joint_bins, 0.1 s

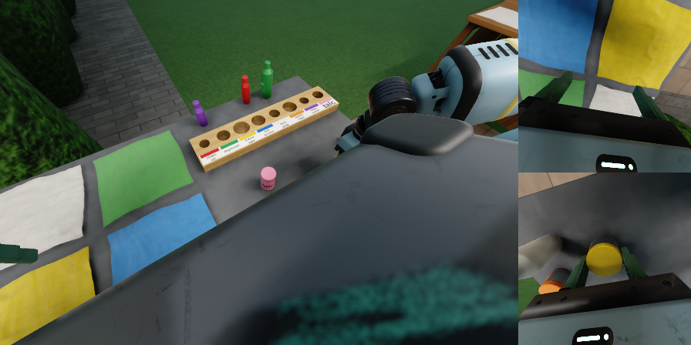R joints 41 104 -38 141 80 -64 47, 281 -397 851, 0 1 -100, 1 100 1, 57. L joints 118 74 -78 129 98 -99 55, 379 331 984, 0 0 -100, 1 100 0, 110. Torso joints 400. Base. Head -31 61. Camera 173 -34 1286, 42 -25 -87, -52 -85 0

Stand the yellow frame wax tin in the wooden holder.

132 132 132 129 139 125 124 115 128 128 128 128 128 128 128 255 128 128 128 128 128 128
